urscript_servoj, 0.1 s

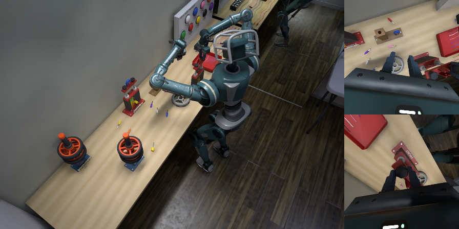R joints 142 26 -125 114 -48 69 166, 366 -99 280, -1 0 -100, -98 18 1, 32. L joints 109 42 -77 115 94 -95 -121, 432 126 348, 37 -10 -92, -26 -97 0, 35. Torso joints 370. Base. Camera -563 1029 1521, 44 -38 -81, -67 -74 -1
servoj([2.4777, 0.4582, -2.1877, 1.9931, -0.8439, 1.2082, 2.8903]) # right
rq_move(180) # right
servoj([1.9024, 0.7354, -1.3494, 2.0065, 1.6488, -1.6619, -2.1072]) # left
rq_move(173) # left
set_torso([0.370])
set_base([0.000, 0.000, 0.0000])

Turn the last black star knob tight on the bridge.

servoj([2.4805, 0.4536, -2.1876, 1.9906, -0.8386, 1.2069, 2.9037]) # right
rq_move(194) # right
servoj([1.9021, 0.7370, -1.3491, 2.0074, 1.6488, -1.6614, -2.1077]) # left
